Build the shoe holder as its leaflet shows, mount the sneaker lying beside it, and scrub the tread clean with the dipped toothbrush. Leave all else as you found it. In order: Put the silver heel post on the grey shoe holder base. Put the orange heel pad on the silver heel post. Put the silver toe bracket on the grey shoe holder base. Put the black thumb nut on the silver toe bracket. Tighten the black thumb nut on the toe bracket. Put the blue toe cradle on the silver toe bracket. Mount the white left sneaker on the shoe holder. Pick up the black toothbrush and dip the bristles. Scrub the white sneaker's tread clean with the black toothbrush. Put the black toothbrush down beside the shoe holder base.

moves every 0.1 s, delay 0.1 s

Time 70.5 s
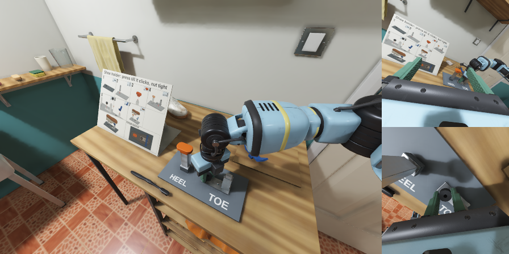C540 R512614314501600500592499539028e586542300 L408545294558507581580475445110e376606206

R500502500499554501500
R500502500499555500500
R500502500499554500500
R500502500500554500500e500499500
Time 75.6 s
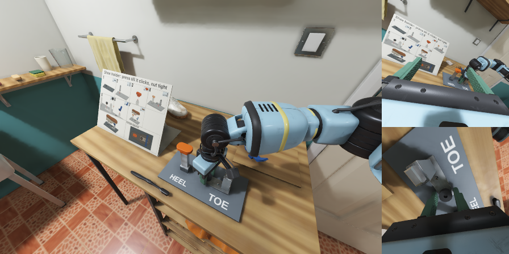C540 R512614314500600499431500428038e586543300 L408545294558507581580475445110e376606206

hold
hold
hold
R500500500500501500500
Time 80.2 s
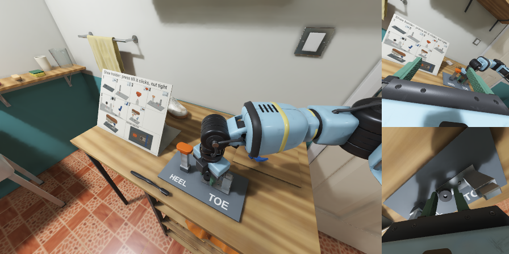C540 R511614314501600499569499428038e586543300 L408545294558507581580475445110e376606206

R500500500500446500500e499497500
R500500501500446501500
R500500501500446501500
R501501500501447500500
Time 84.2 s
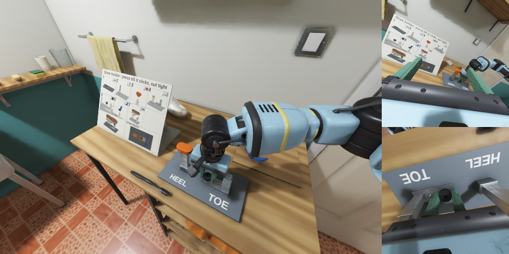C540 R511615314500600500417500555028e586543300 L408545294558507581580475445110e376606206

R500500500499554500500
R500500500499554500500
R500500500499554500500e500498500
R500500500499553500500
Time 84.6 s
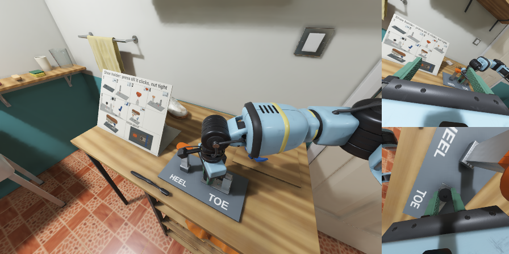C540 R512615314500600500483500598028e586544300 L408545294558507581580475445110e376606206

R500500500499553500500
R500500500499554500500
R500500500499554500500e500498500
R500500500499554501500
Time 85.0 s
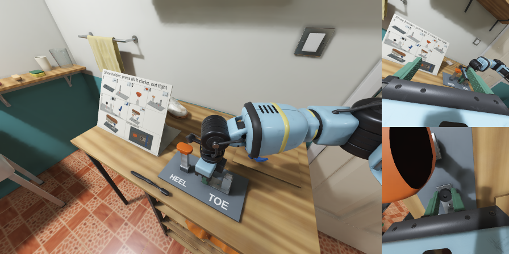C540 R512615314501600500559500581028e586544300 L408545294558507581580475445110e376606206

R500500501499554501500
R500500501499553501500
R500500501499553501500e500500500
R500500501499554501500
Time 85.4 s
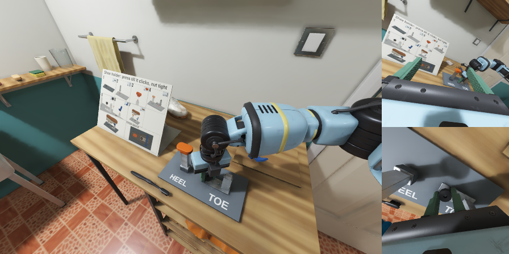C540 R512615314501600500599499514028e586544300 L408545294558507581580475445110e376606206

R500500501499554501500
R500500501500554500500
R500500501500554500500e500498500
R500500501500553500500
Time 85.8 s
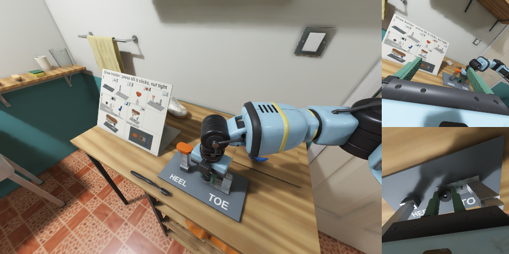C540 R511615314500600499579499438028e586544300 L408545294558507581580475445110e376606206

R500500501500545500500
R500500501500534500500
R500500501500519500500
R500500501500507500500
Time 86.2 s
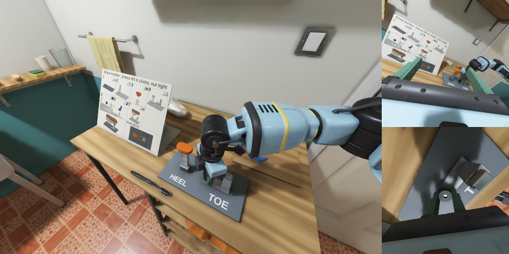C540 R511615314500600500530500405028e586543300 L408545294558507581580475445110e375606206

hold
hold
R500500500500499500510
hold
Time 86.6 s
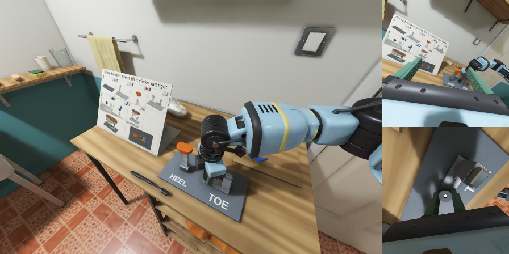C540 R511615314500600500527500404028e586544300 L408545294558507581580475445110e375606206

hold
hold
R500500500500496500500
R500500500500486500500
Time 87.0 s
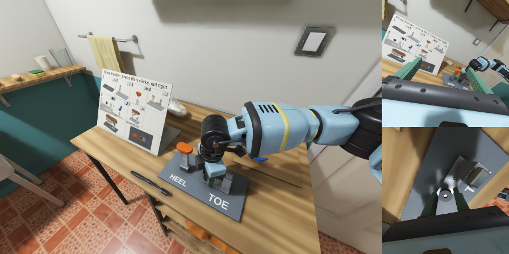C540 R511615314500600500528500404038e586544300 L408545294558507581580475445110e375606206

R500500500500473500500
R501500500500459500500e499498500
R501500500500450500500
R500500500500447500500
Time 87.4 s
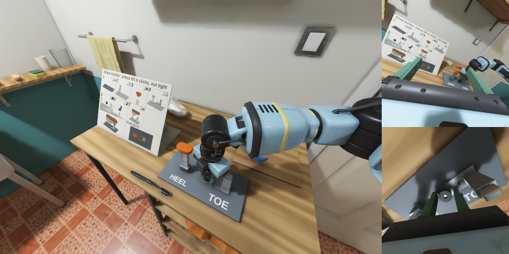C540 R512615314500600499569499428038e586544300 L408545294558507581580475445110e376606206

R500501500500446500500e500498500
R500500500501446500500
R500500500501446500500
R500500500500447500500
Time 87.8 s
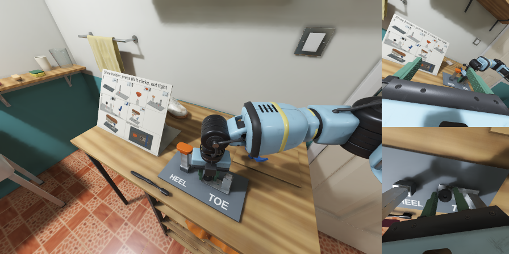C540 R512615314501600500600499500038e586543300 L408545294558507581580475445110e376606206

R500500500500447500500e500499500
R500500500500446500500
R499500500500446500500
R500500500500446501500e499499500
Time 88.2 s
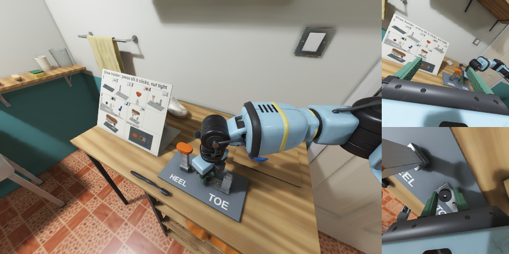C540 R512615314501600499569500572038e586543300 L408545294558507581580475445110e376606206

R500500500500447501500
R500500500501446500500
R500500500501446500500
R500500500500446500500e500499500
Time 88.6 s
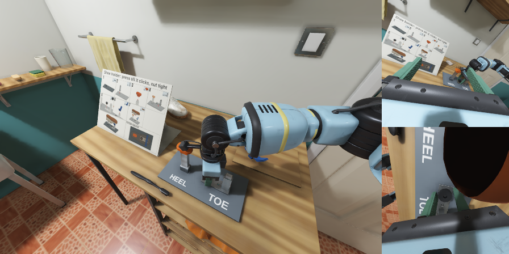C540 R511615314500600500496500600038e586543300 L408545294558507581580475445110e376606206

R500500500500446500500
R500500500500447500500
R500500500500447500500e500499500
R500500500500447500500
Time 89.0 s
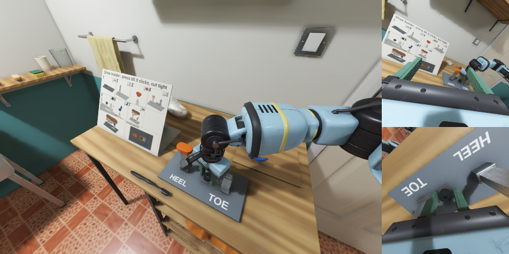C540 R512615314500600499425501566038e586544300 L408545294558507581580475445110e376606206

R500500500500447500500
R500500500500446500500e500499500
R500500501501446500500
R500500500501446500500
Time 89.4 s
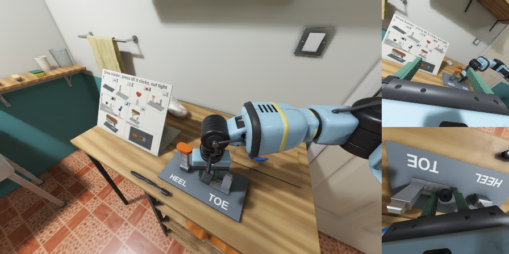C540 R512615314500600499400500492038e586543300 L408545294558507581580475445110e376606206

R500500499500451500500
R500500500500461500500e500498500
R500500501500474500500
R500500500500488500500
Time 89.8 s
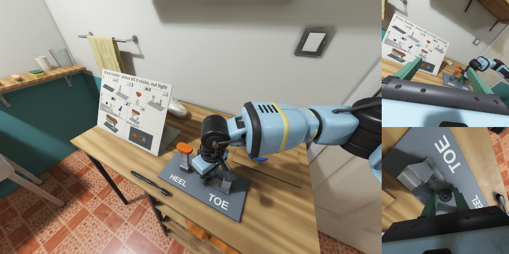C540 R512615314500600500426500432038e586543300 L408545294558507581580475445110e376606206

hold
R500500500500500500500
R500500500500500500462
hold
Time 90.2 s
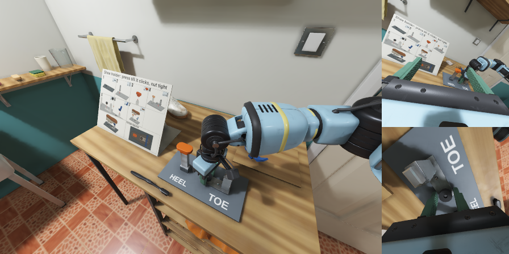C540 R512615314500600499431500428038e586543300 L408545294558507581580475445110e376606206

hold
hold
R500500500500504500500
R500500500500515500500
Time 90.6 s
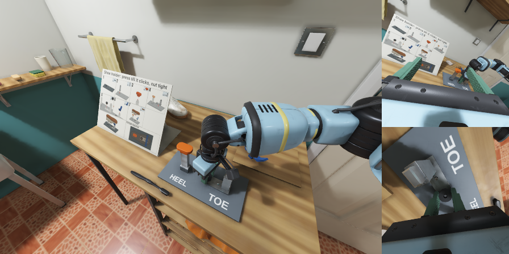C540 R511615314500600499430500428028e586543300 L408545294558507581580475445110e376606206

R500500500500528500500
R500500500500541500500
R500500500499549500500e500498500
R500500500499552500500
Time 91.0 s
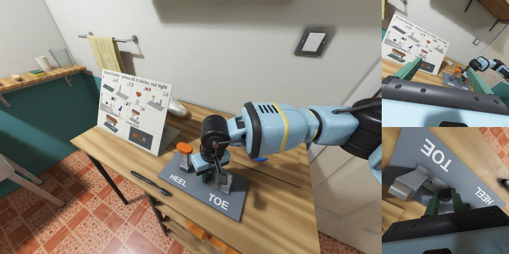C540 R511615314500600500405500469028e586544300 L408545294558507581580475445110e376606206

R500500500499553500500
R500500500499554500500
R500500500499554500500e500499500
R500500500499553500500
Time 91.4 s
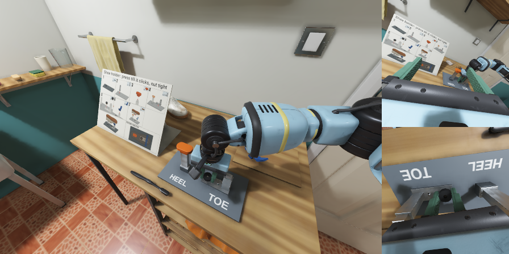C540 R511615314500600499412500547028e586543300 L408545294558507581580475445110e376606206

R500500500499553500500
R500500500499554500500
R500500500499554500500e499499500
R500500500499554500500
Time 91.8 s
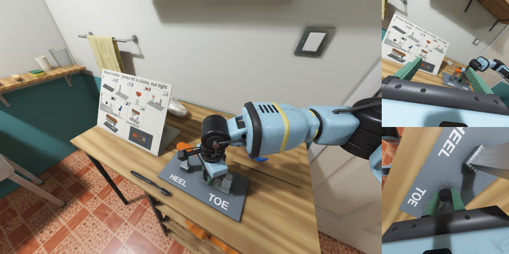C540 R512615314500600500472500596028e586544300 L408545294558507581580475445110e375606206

R500500500499554500500
R500500500499554500500
R500500500499554500500e501500500
R500500500499554500500
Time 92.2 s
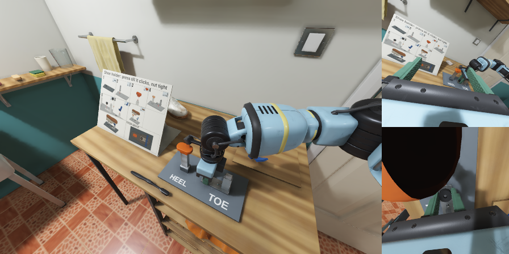C540 R512615314501600500551500586028e586544300 L408545294558507581580475445110e376606206

R500500500499553501500
R500500500499553501500e499499500
R500500501499554501500
R500500501499554501500
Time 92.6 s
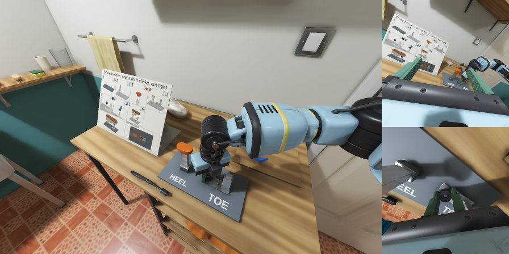C540 R512615314501600500597499524028e586543300 L408545294558507581580475445110e376606206

R500500501499554501500
R500500501499554500500e500499500
R500500501500553500500
R500500501500553500500
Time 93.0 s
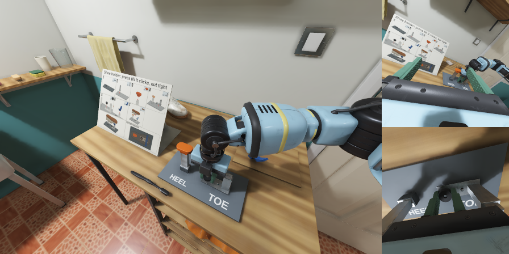C540 R511615314500600499584499446028e586544300 L408545294558507581580475445110e376606206

R500500501500549500500
R500500501500539500500e500498500
R500500500500527500500
R500500500500513500500
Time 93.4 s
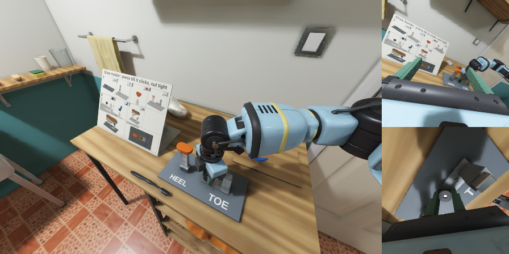C540 R511615314500600500534499406028e586544300 L408545294558507581580475445110e376606206

hold
hold
R500500500500500500510
hold
hold
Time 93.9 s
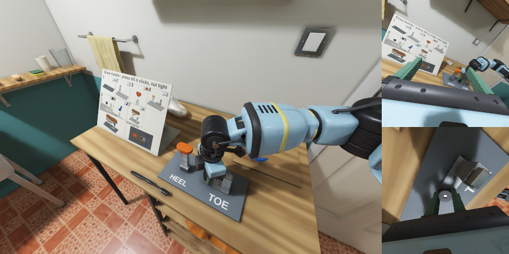C540 R511615314500600500528500404033e586543300 L408545294558507581580475445110e376606206

hold
R500500500500496500500
R500500500500486500500
R500500500500473500500
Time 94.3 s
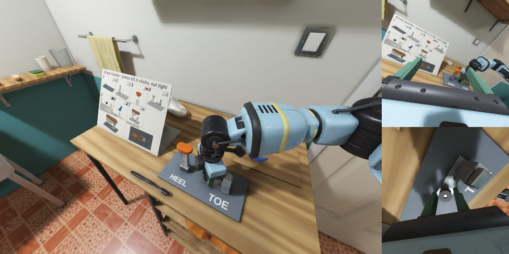C540 R511615314500600500530500405038e586543300 L408545294558507581580475445110e376606206

R500500500500459500500
R500500500500450500500e500498500
R500500501500447500500
R500500500500446500500
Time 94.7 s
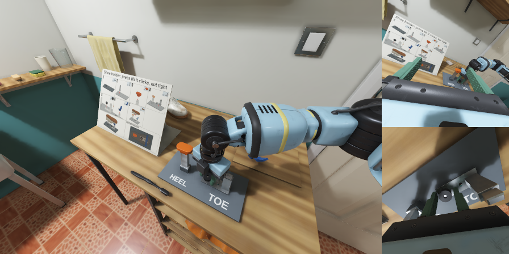C540 R511615314500600499576499435038e586544300 L408545294558507581580475445110e376606206

R500500500500446500500
R500500500501446501500e502498499
R500500500501446501500
R500500500500446500500
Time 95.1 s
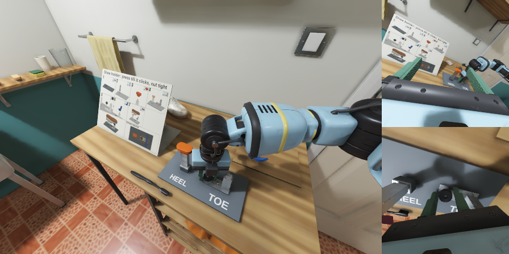C540 R511615314500600499599500510038e586544300 L408545294558507581580475445110e376606206

R500501500500447500500
R500500500501447500500e501498500
R501500500501447500500
R500499500500446500500
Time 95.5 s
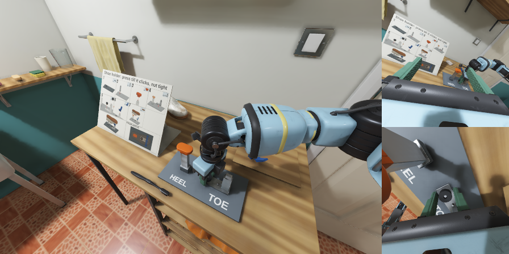C540 R512616314500600499562500579038e586544300 L408546294558507581580475445110e376606206

R500500500500446500500e500498500
R500500500500446500500
R500500500500447500500
R500500500500447500500
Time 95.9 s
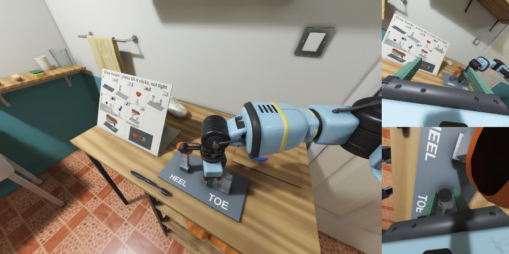C540 R512615314500600499485501599038e586543300 L408545294558507581580475445110e376606206

R500500500500446500500e500498500
R500500500500446501500
R500500500500446501500
R500500500501447500500e500499500
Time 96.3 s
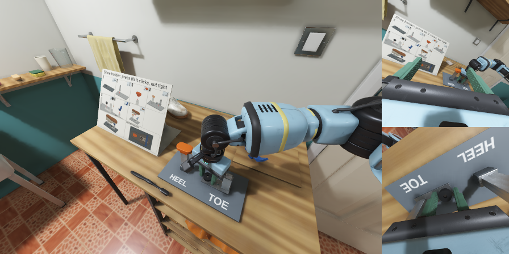C540 R512615314500600499419501558038e586543300 L408545294558507581580475445110e376606206

R500500500501447500500
R500500500500446500500
R500500500500446500500e500500500
R500500500500451500500
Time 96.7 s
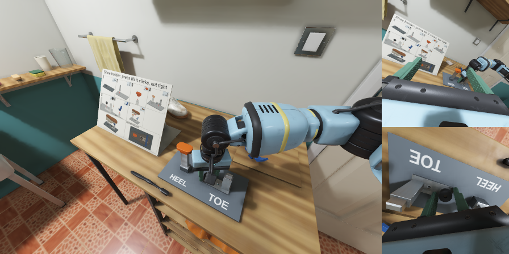C540 R512615314500600499402500482038e586543300 L408545294558507581580475445110e376606206

R500500500501461500500
R500500500500473500500
R500500500500487500500
hold
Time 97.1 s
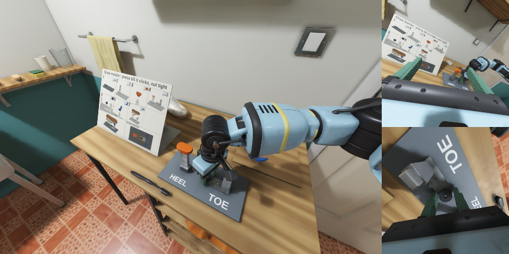C540 R512615314500600499429499430038e586544300 L408545294558507581580475445110e376606206

hold
R500500500500500500462
hold
hold
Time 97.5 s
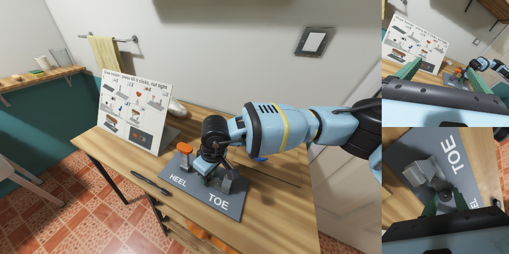C540 R512615314500600499431500428030e586544300 L408545294558507581580475445110e376606206

hold
R500500500500505500500
R500500500500515500500e499497500
R500500500500527500500
